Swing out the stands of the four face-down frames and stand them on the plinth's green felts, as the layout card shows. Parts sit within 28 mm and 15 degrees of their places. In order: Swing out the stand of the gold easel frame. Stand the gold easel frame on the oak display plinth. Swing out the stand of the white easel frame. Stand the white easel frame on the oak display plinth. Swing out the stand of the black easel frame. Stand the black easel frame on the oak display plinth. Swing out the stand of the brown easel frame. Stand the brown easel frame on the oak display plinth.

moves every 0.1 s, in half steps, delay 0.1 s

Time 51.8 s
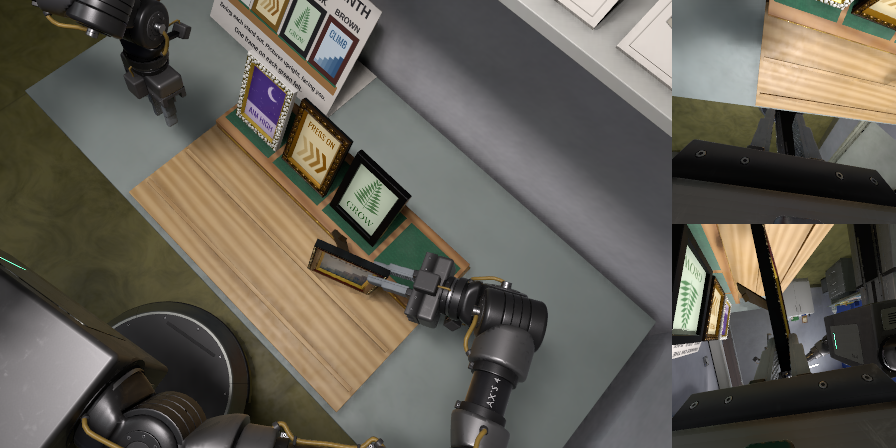C570 R533717302416538538458498409015e549673223 L435719375500598480570486430026e372638388

R595512501463548520500
R604520520471536517500e505482568
R610526537481524512500e506474623
R602528554490512505500e501496643
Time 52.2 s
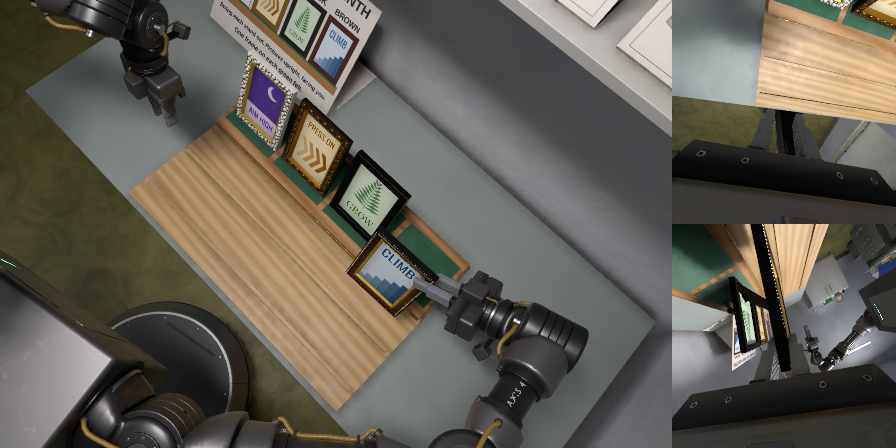C570 R558721303425538554434469431015e550671235 L435719375500598481570486430026e372638388

R582528562e496532619
R556522549e495546585
R534516531e496544554
R518506516e495526526
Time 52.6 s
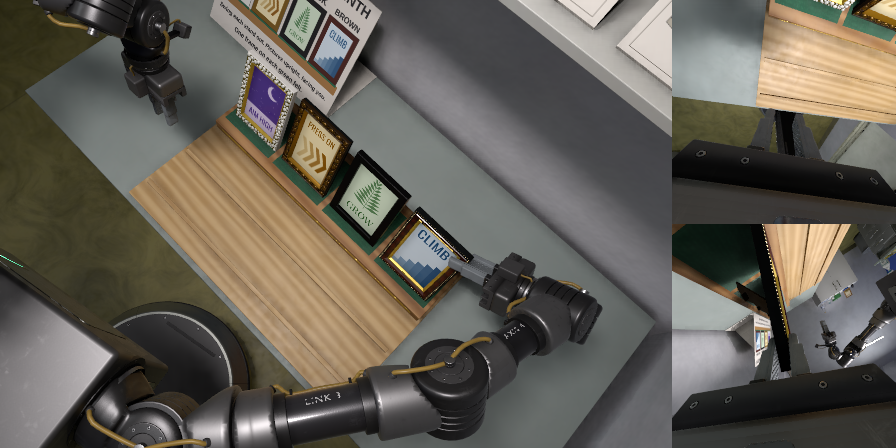C570 R571727314426539555433468433015e549679255 L435719375500598480570486430026e372638388

Re499510510
R499498504500500500500
hold
hold
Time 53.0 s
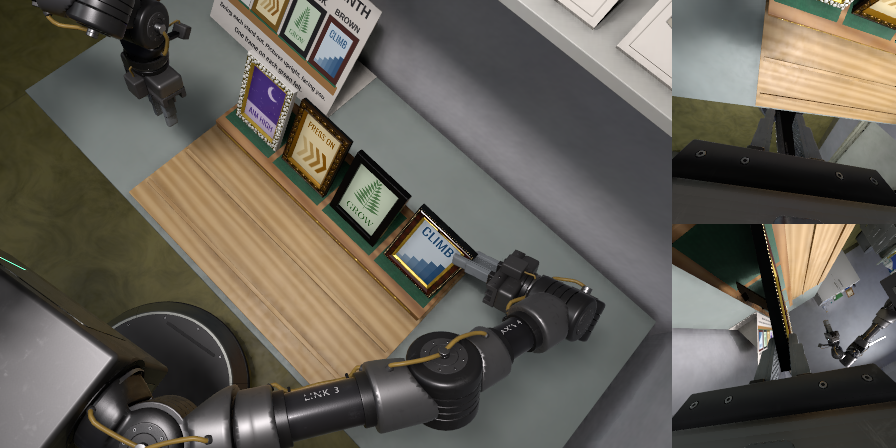C570 R572727315426540555433468433015e548680256 L435719375500598480570486430026e372638388

hold
R499504499
R497510500e501506490
R497514500
R499514499
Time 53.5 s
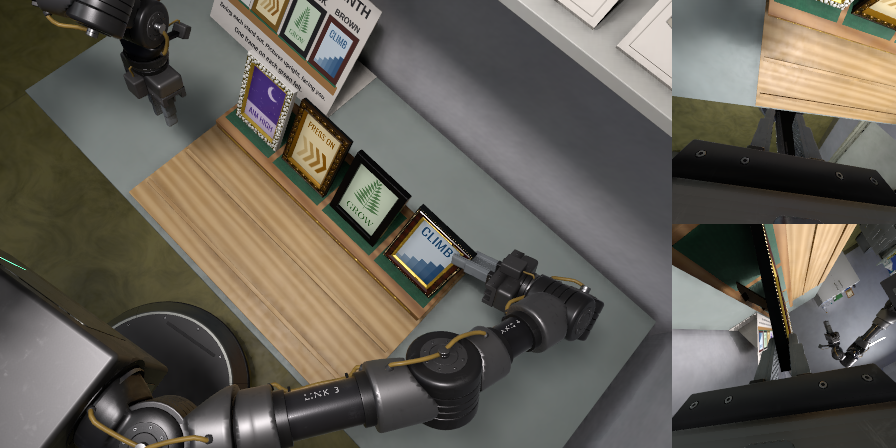C570 R572728315426540555433468433015e548680256 L435719375500598480570486430026e372638388

R499512499
R497508500500500500531
hold
R499500499
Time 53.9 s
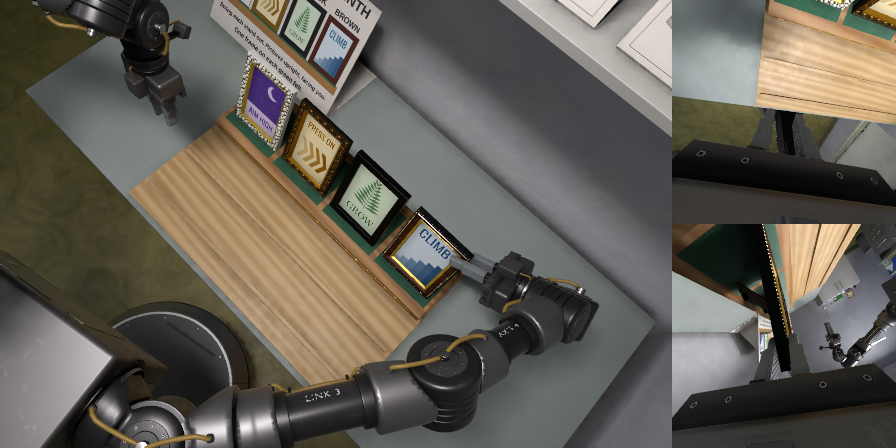C570 R572731315426540555433468433015e549682255 L435719375500598480570486430026e372638388

R499500499500500500500
hold
hold
hold
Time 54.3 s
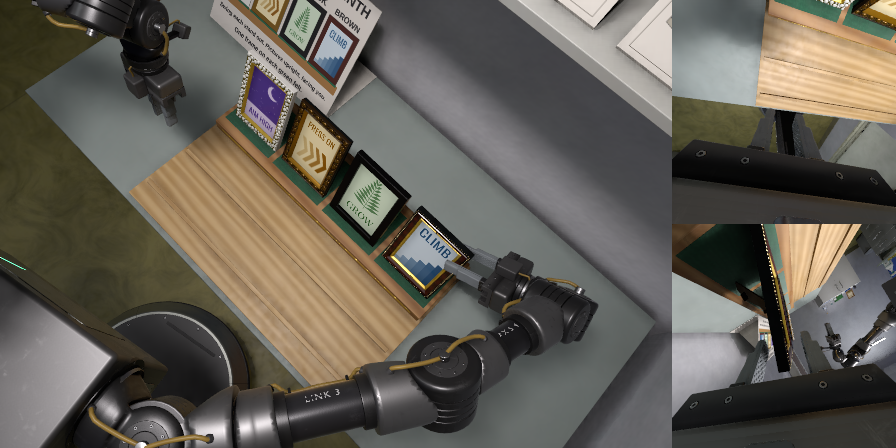C570 R572731314426540555433468433046e549682255 L435719375500598480570486430026e372638388

hold
R500500500e502500486
Re506500470
Re506500464
Re506504462
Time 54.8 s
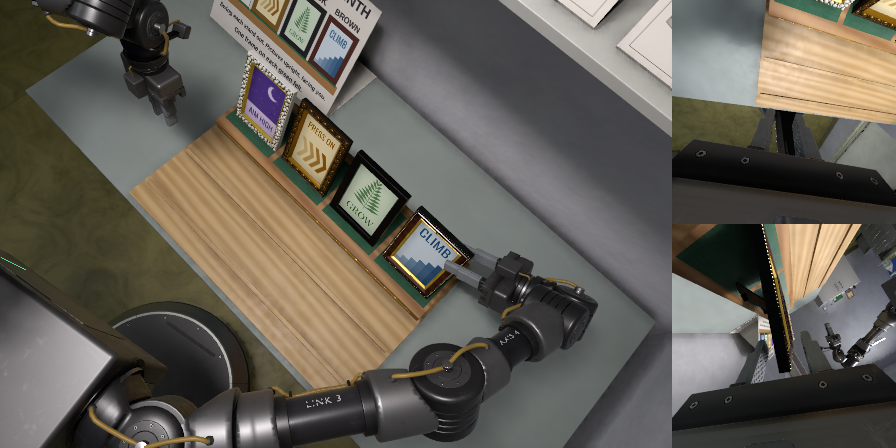C570 R572731315426540554433468433046e549682250 L435719375500598480570486430026e372638388

Re506508467
Re503510476
Re502512480
Re501518487
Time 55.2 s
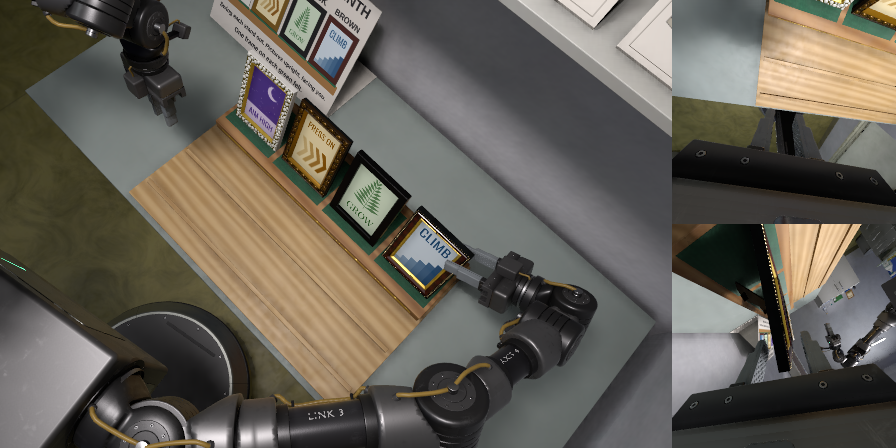C570 R572731315426540555433468433046e550684245 L435719375500598480570486430026e372638388

Re503522491
Re501524496
Re496530499
Re500532506
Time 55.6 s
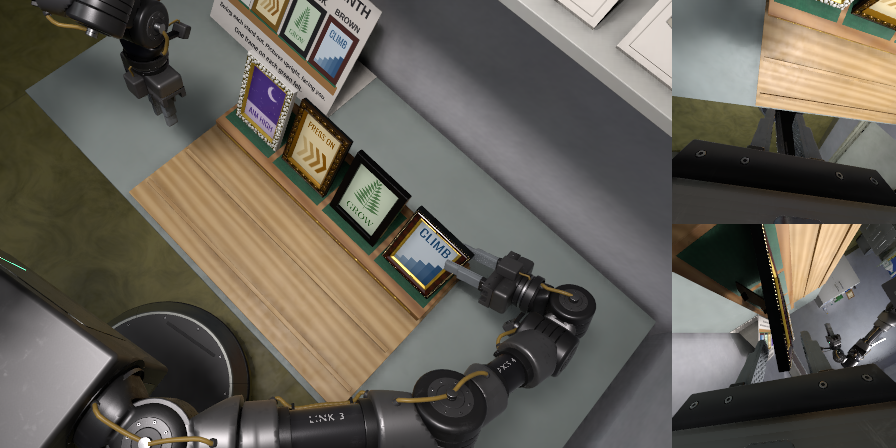C570 R572731314426540555433468433046e550689244 L435719375500598480570486430026e372638388

Re496534510
R504490498e496526513
R513474498e499506516
R521452498e498490520
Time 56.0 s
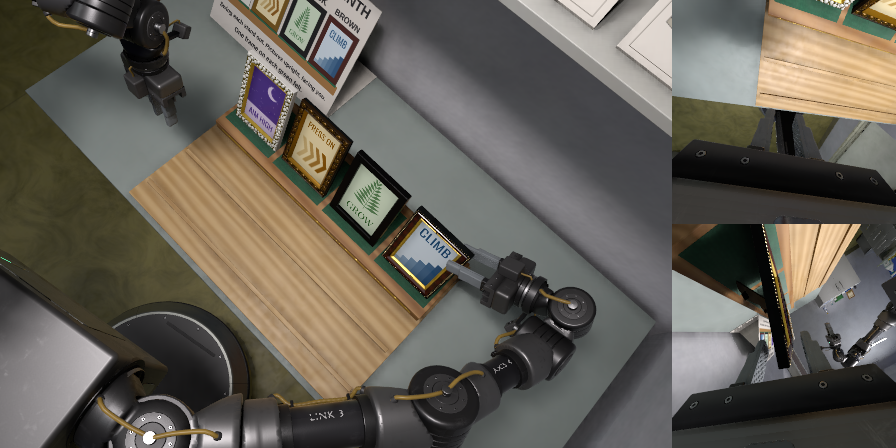C570 R573729314427540555433468433046e549693246 L435719375500598480570486430026e372638388

R530428495e498480531
R515422478e505470494
R483432454
R459448435
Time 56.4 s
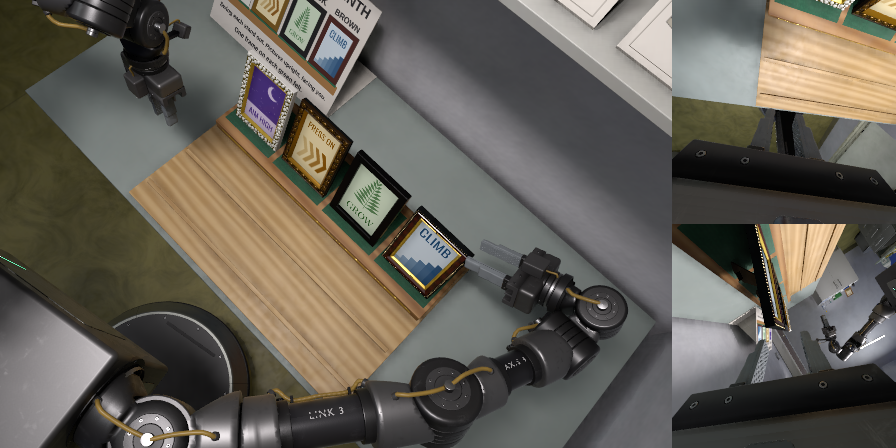C570 R575714310427540555433468433046e550687243 L435719376500598480570486430026e372638388

R448466430
R447482443
R458490461
R472494477
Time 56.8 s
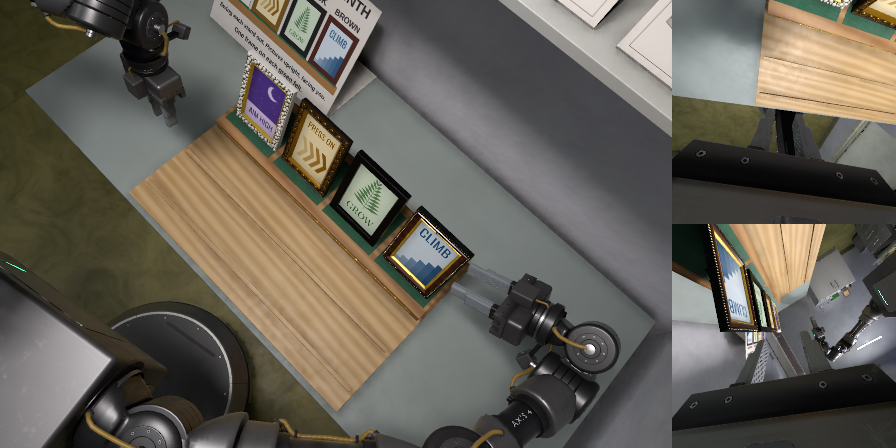C570 R565709297427540555432469433046e549679224 L435719375500598480570486430026e372638388

hold
hold
hold
hold
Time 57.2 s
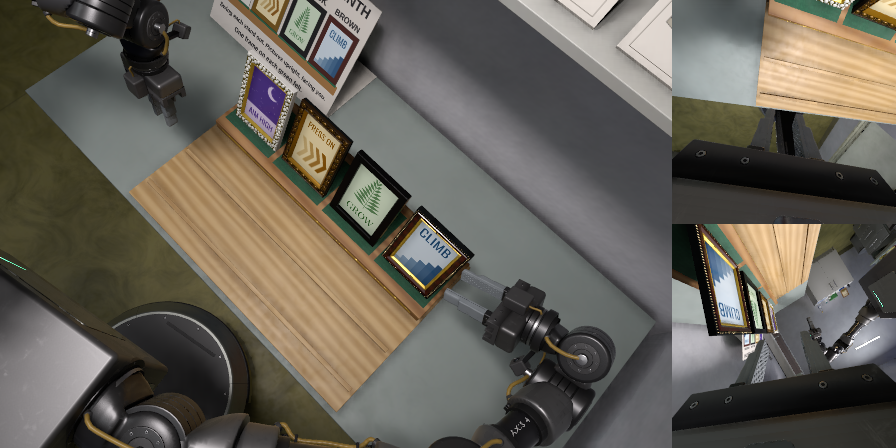C570 R564709296426540555433468433046e549679223 L435719375500598480570486430026e372638388

R497500500
hold
hold
hold
hold
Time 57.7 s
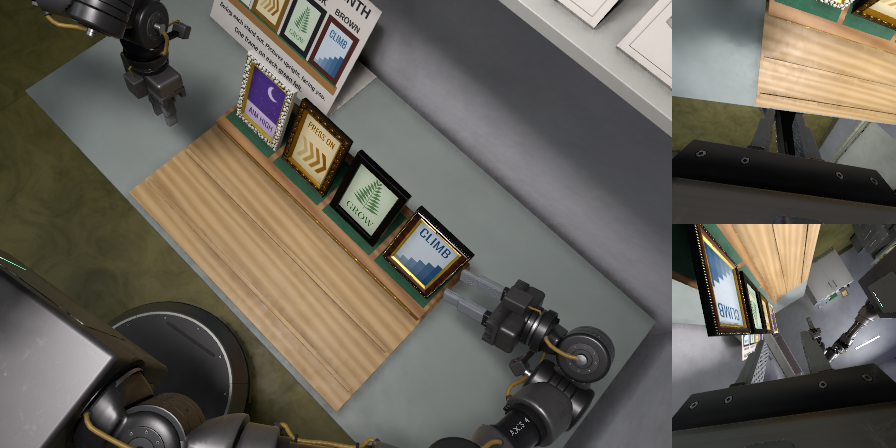C570 R564709296426540555433468433046e549679223 L435719375500598480570486430026e372638388

R500500500
hold
hold
hold
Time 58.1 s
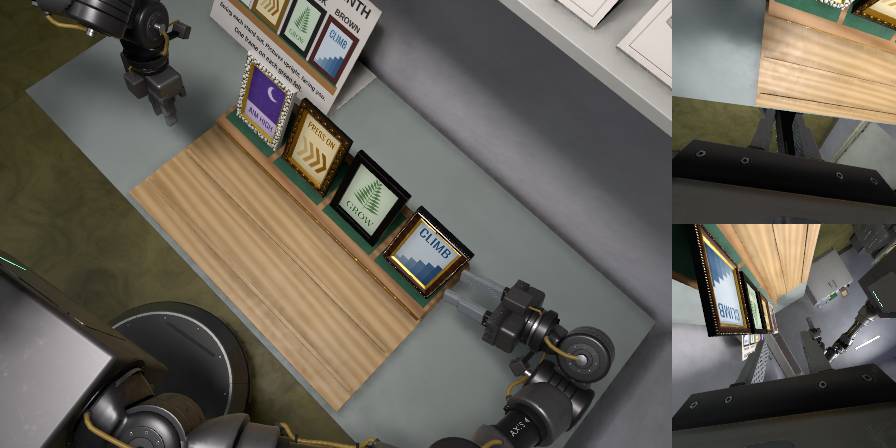C570 R564709296426540555433468433046e549679223 L435719375500598480570486430026e372638388

hold
hold
hold
hold
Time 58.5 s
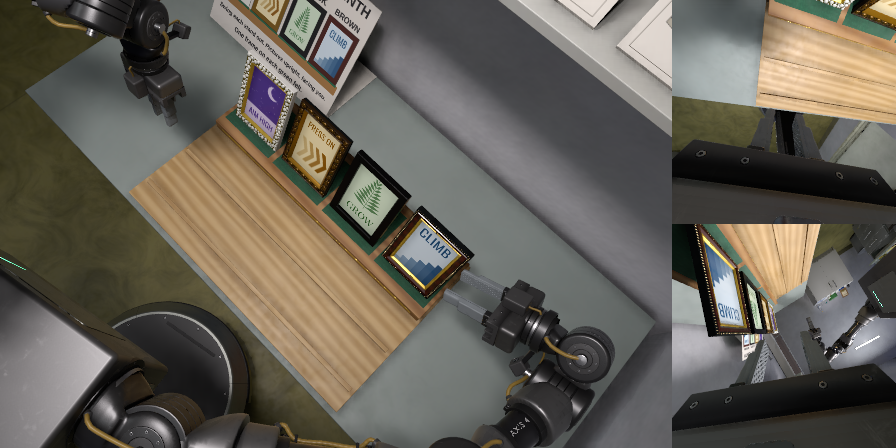C570 R564709296426540555433468433046e549679223 L435719375500598480570486430026e372638388

done
